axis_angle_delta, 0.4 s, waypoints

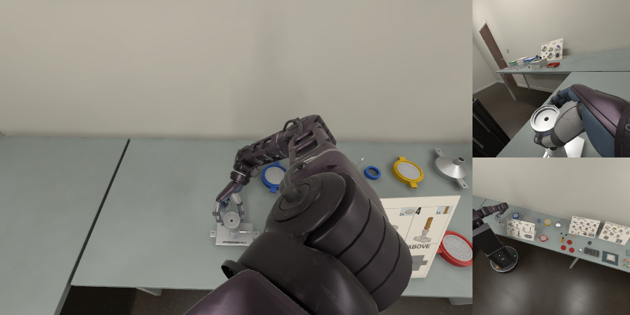R 273 -257 984, -64 51 -57, 62 78 1, 46, tips 13 8 105, 19 67 105, 5 67 105, -9 36 47, -18 35 43. Base. Head -52 53. Camera 97 -63 1644, 38 -47 -80, -78 -62 0

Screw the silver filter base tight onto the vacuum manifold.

position: -0.4 -0.6 -1.2; rotation: 0.87 -0.47 0.16 0.2; gripper: 3.1; thumb: 0.1 1.7 -0.2; index: 0.0 -0.8 -0.1; middle: 0.1 -0.8 -0.2; ring: 0.0 0.0 0.0; little: 0.0 0.0 0.0
base: 0.0 0.0 0.0
